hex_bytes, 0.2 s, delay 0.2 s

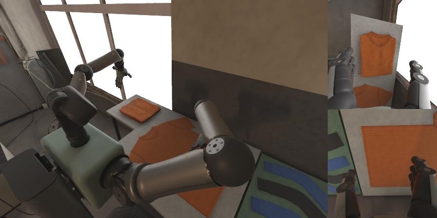R 183 648 481, 0 100 0, -81 0 59, 126, tips 0 -75 145, 23 74 147, 0 74 147, -23 74 147. L -363 587 1223, -4 93 36, 60 -27 75, 126, tips 0 76 145, 23 -74 147, 0 -74 147, -23 -74 147. Base. Camera 924, -2 59 81, 100 4 0

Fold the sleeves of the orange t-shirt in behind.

8107D480680180578F00080081480D8007ED8068007ED8068007ED80677B78C7CD8137F38020008007EB80D800800800800800800800800800800800800
